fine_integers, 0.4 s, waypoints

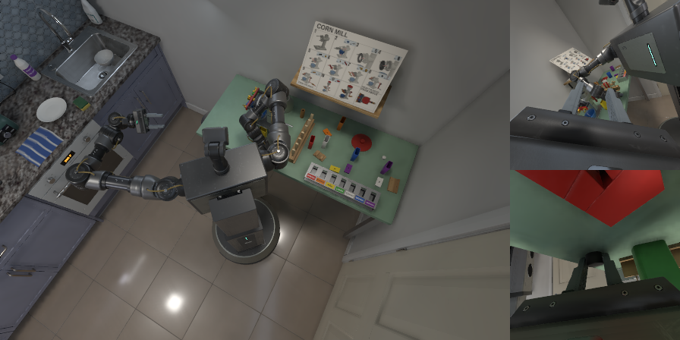R 226 -289 18, -62 -35 -70, 50 -87 0, 29. L 394 223 431, -32 -95 0, -64 21 -74, 41. Base. Camera -421 -53 1489, 38 -7 -92, -29 -96 -5
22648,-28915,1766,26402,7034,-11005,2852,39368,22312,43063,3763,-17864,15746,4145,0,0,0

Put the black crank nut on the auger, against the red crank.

22681,-28981,3680,26386,7058,-10999,0,39376,22341,43057,3764,-17865,15745,4145,3,0,0
